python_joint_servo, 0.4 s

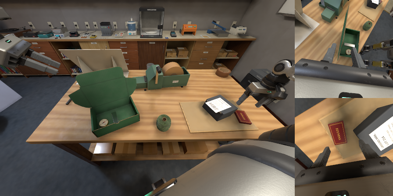R joints 100 109 -109 77 90 -81 2, 206 -671 111, -1 1 -100, 55 83 1, 84. L joints 101 38 -92 63 -45 79 -66, 557 143 330, 0 -69 -72, -100 0 0, 44. Torso joints 457. Base. Head -24 46. Camera 113 -33 511, 64 -29 -72, -41 -91 0
right.servo_j([1.747, 1.895, -1.907, 1.341, 1.562, -1.407, 0.040])
right.gripper.move(0.084)
left.servo_j([1.766, 0.670, -1.609, 1.108, -0.777, 1.376, -1.150])
left.gripper.move(0.044)
torso.move(0.457)
base.move(0.000, 0.000, 0.000)
head.move(-0.422, 0.800)

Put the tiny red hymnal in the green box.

right.servo_j([1.743, 1.871, -1.959, 1.254, 1.593, -1.344, -0.009])
head.move(-0.420, 0.800)
